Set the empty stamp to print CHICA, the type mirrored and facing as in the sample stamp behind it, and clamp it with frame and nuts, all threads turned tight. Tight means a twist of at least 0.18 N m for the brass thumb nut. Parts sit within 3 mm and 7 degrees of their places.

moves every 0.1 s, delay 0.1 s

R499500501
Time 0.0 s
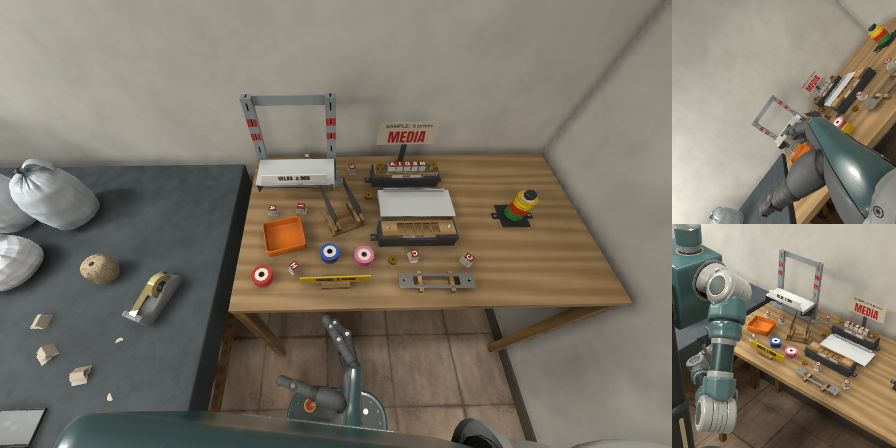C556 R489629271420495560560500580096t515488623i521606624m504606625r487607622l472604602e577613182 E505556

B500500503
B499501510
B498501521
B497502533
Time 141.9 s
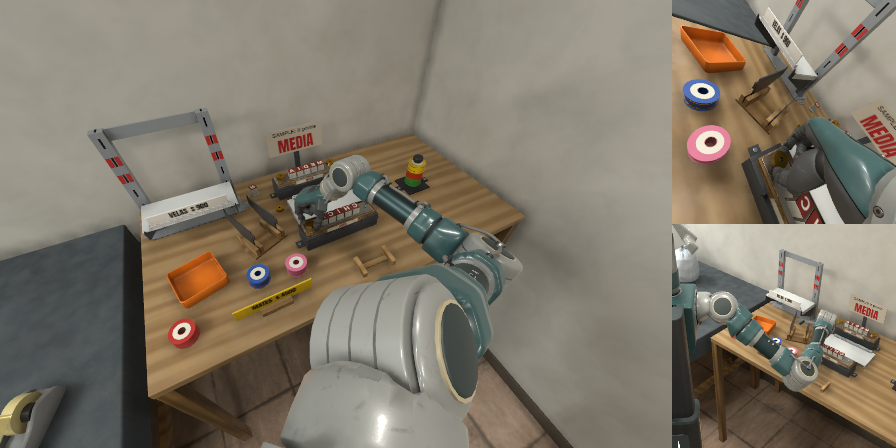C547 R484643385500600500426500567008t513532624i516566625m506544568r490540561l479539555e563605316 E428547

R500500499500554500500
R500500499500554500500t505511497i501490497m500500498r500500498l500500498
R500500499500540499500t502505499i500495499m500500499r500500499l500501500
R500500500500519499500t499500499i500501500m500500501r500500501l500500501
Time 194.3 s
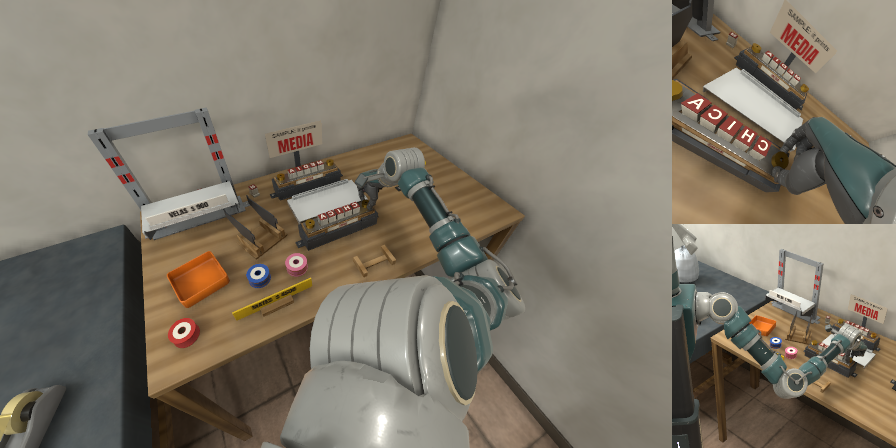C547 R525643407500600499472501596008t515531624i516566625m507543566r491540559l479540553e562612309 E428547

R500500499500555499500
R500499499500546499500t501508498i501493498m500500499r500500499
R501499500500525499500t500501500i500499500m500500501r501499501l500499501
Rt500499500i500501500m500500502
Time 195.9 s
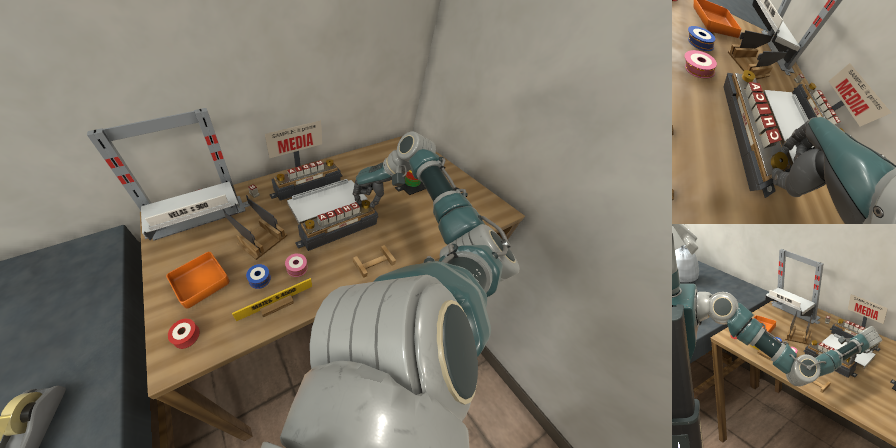C547 R524643406500600500403500525010t515529624i515565625m506543571r490540564l478539558e561599323 E428547

Rt501514496m500500497r500500497l501501498
Rt501514496i502488496m500500497r500500497
Ri501488497m500500497r500500497l501501498
R499499499500507500500m500500497l500501498
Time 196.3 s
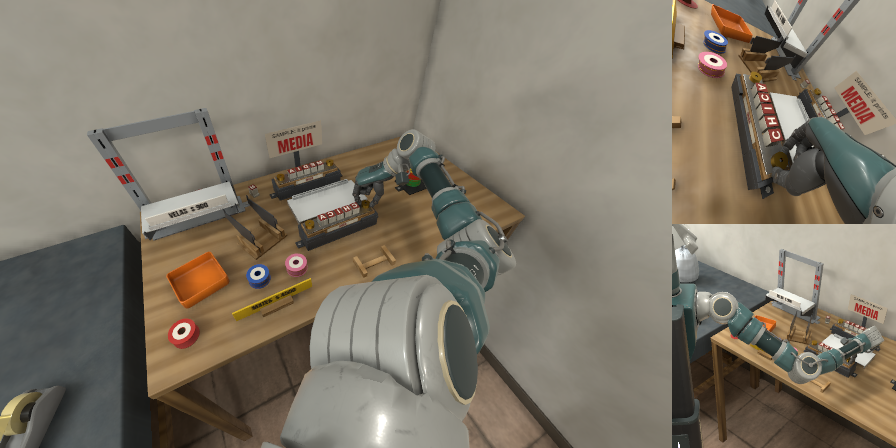C547 R524643407500600500404500526009t515530624i515565625m506543567r490541560l479541554e561598323 E428547

R500499499500528499500m500500497r500501497l500500498
R501500498499546499500m500500497r500501497l500500498
R501499498500552500500e509519471
R500500499500551500500
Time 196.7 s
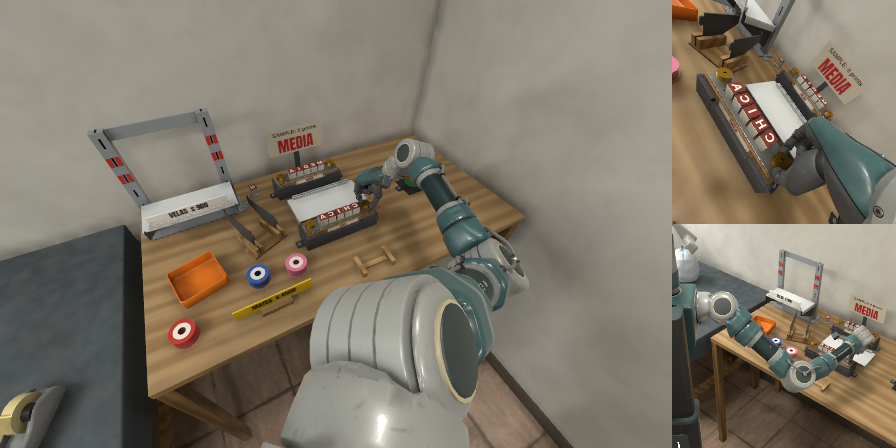C547 R525643407500600499431501572009t514531624i515566625m506543564r490542557l478541552e566605313 E428547

R500500499500551500500i502487496m500501499r500501499l500501499
R500500500499550500500t502510497i501490497
R500500500500534500500t501504499i500496499
R501499500500515499500t502500500i499501500m500499501r500499500l500499501
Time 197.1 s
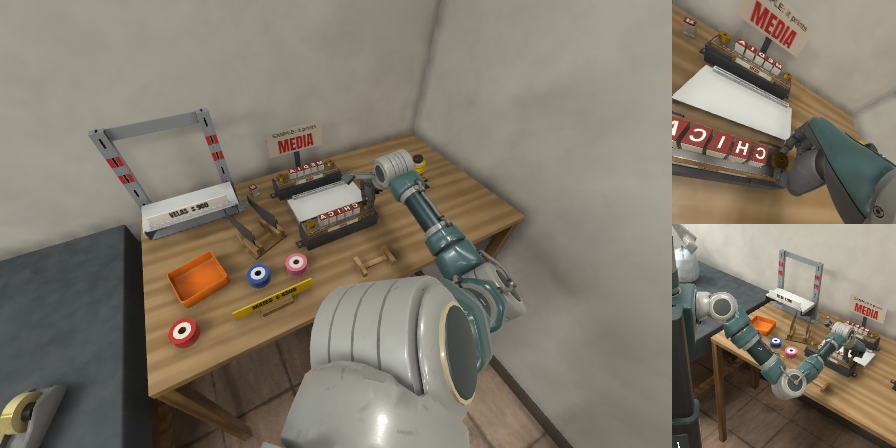C547 R525643407499600500489500599010t511529624i516565625m506544563r490542556l478542551e563611309 E428547

Rt503500500i499502500
R500499499500498500500t502499500i500502500
R498500499500480500500
R499500499500460500500e512485506
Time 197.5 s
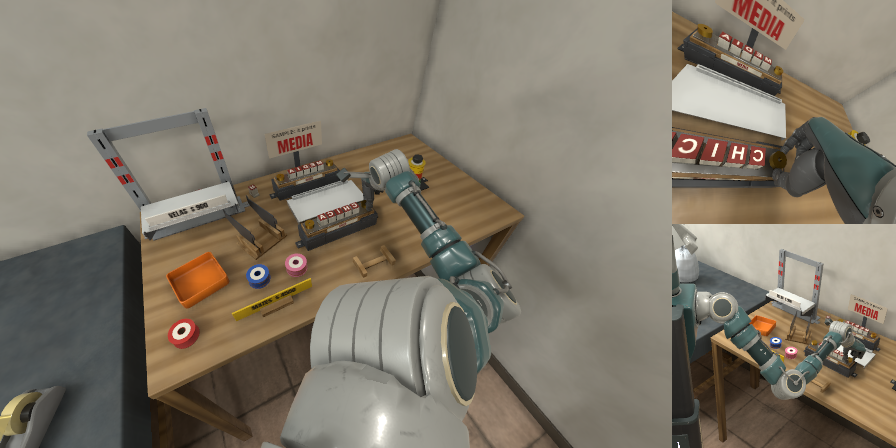C547 R525643407500600499473501596012t513528624i515568625m506543564r490541557l478541552e564610309 E428547

R500499500501451500500
R500498500501450501500
R499498500501449501500
R498498499501450501500
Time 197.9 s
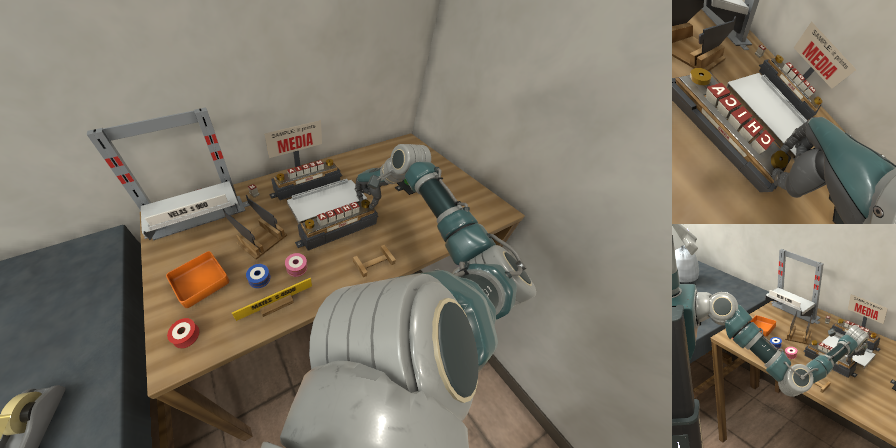C547 R525643407500600499415501553013t514528624i515569625m506543564r490541557l478541552e566601316 E428547

R498498499501465501500
R498498499501485501500
R499499498t500499500i500499500m500500501r500500502l501500501
Rt501499500
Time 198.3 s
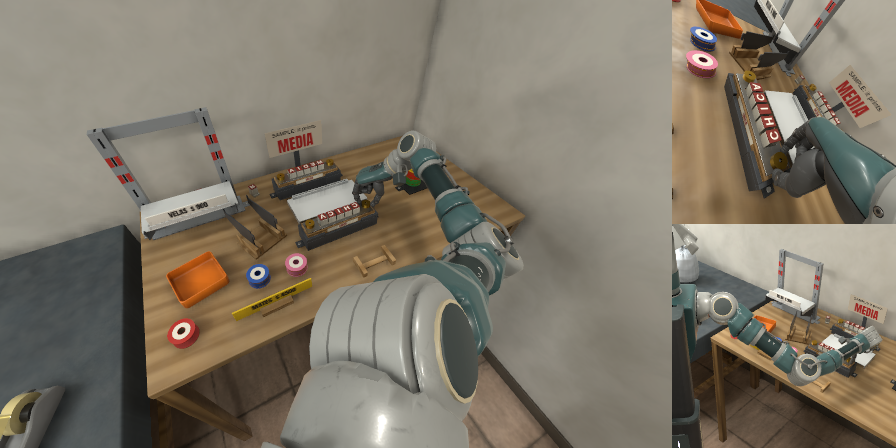C547 R524642407499600500405499532013t514528624i515568625m506543564r490541557l478541552e563598322 E428547

Rt501498500m500500501
Ri500501500m500500504r500500502l500500502
R499500498500500499500t501500500i500499500m500500509r500499508l500498506
Rt501503500i500496500
hold
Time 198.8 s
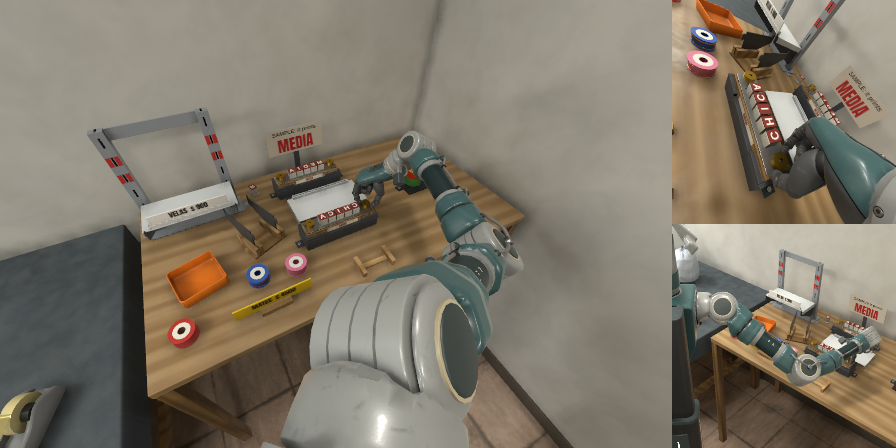C547 R524642406500600500405500532013t515527624i515567625m506543572r491540565l478539558e563598322 E428547

Rt500503501i500496500m500501502
Rt500503501i500501500
Rt500506499i501492498r500500499
Rt502516495i503482494m500500497r500500497l501501498
Rt503524490i505473489
R500499498500501500500i504474490m500500497r500500497l501501497
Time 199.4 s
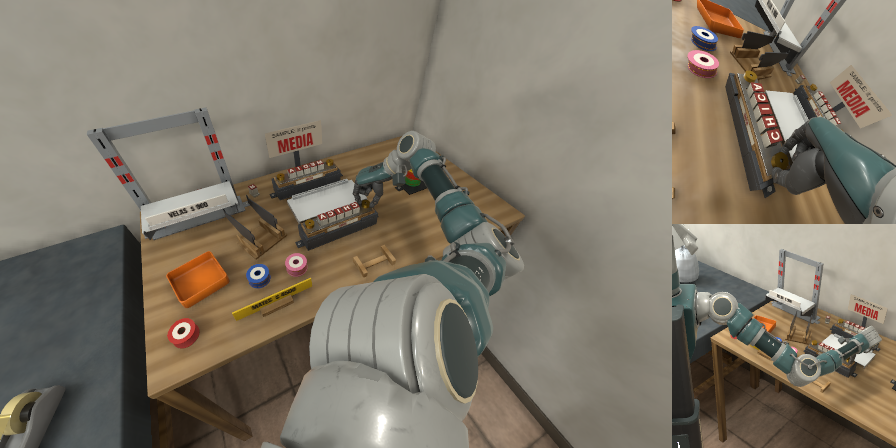C547 R524642406500600500405500533009t515530624i516565625m507544572r490540564l479539558e563598322 E428547

R500499498500506500500t502524491i502473490m500500497r500500497
R499498497500513500500i499473489m500500497l500500498
R500498499500517500500t505524491i502474490m500500497r500500497l500500498
R500499498500517500500
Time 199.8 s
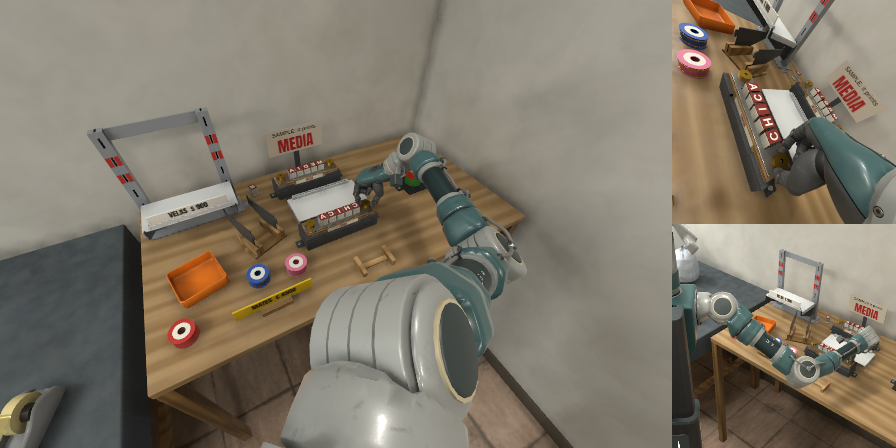C547 R524642406500600500410500544008t512530624i520563625m507544569r491540561l479540555e565600318 E428547

R500499499500517500500t508525491m500500497r499500497l500501498
R501499500500518500500
R501499500500518499500t510525491m500500497r500501498l500501498
R501499500500518499500
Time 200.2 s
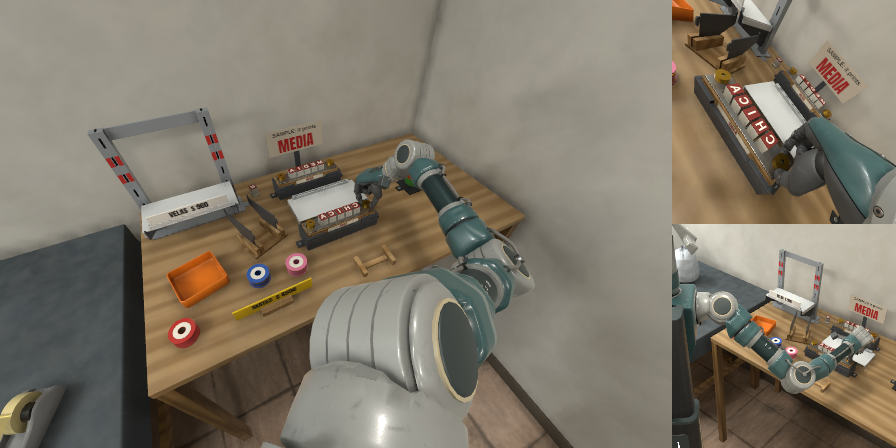C547 R524642406500600500424500565008t511530624i517564625m507544565r490540558l478541553e567602314 E428547

R501499500500513500500t511526490i503475490m500501498r500501498l500501498
hold
hold
R501499499500506499500t512526490i504476490r500502499
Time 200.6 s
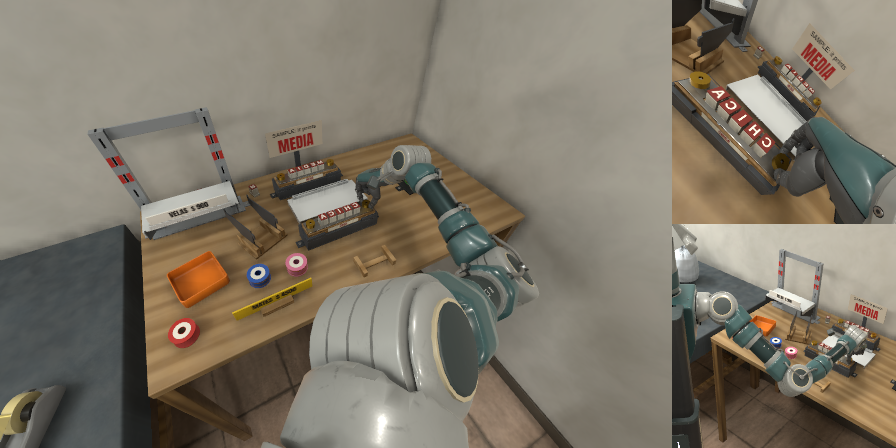C547 R524642406500600500434500575009t511530624i516563625m507545563r490541556l478542551e568603312 E428547

R501499499500512499500
R501499499500514500500
R500499498500512500500i500474489
R500499498500508500500
